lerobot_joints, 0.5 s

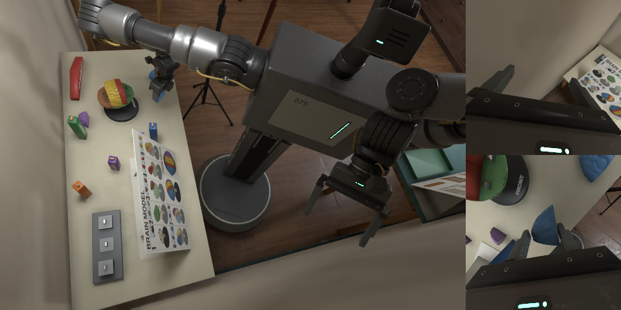R joints -5 87 -125 123 52 -36 -13, -60 -527 928, 2 -16 -99, -97 23 -5, 54. L joints 156 5 -99 135 -71 10 13, 413 59 1430, 71 0 -71, -31 -90 -32, 110. Torso joints 918. Base. Camera 588 -237 1955, -43 8 -90, -27 94 21
{"right_j1.pos": -5.0, "right_j2.pos": 86.7, "right_j3.pos": -124.6, "right_j4.pos": 123.4, "right_j5.pos": 51.8, "right_j6.pos": -35.8, "right_j7.pos": -13.4, "right_grip.pos": 49, "left_j1.pos": 156.1, "left_j2.pos": 5.2, "left_j3.pos": -98.8, "left_j4.pos": 134.8, "left_j5.pos": -70.5, "left_j6.pos": 10.1, "left_j7.pos": 13.4, "left_grip.pos": 100, "t1.pos": 918.4, "forward.pos": 0.0, "left.pos": 0.0, "turn_left.pos": 0.0}

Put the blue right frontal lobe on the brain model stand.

{"right_j1.pos": -9.1, "right_j2.pos": 91.7, "right_j3.pos": -127.0, "right_j4.pos": 130.9, "right_j5.pos": 61.5, "right_j6.pos": -32.2, "right_j7.pos": -45.4, "right_grip.pos": 46, "left_j1.pos": 156.1, "left_j2.pos": 5.3, "left_j3.pos": -98.8, "left_j4.pos": 134.9, "left_j5.pos": -70.5, "left_j6.pos": 10.1, "left_j7.pos": 13.3, "left_grip.pos": 100, "t1.pos": 918.4, "forward.pos": 0.2, "left.pos": 0.0, "turn_left.pos": 0.0}
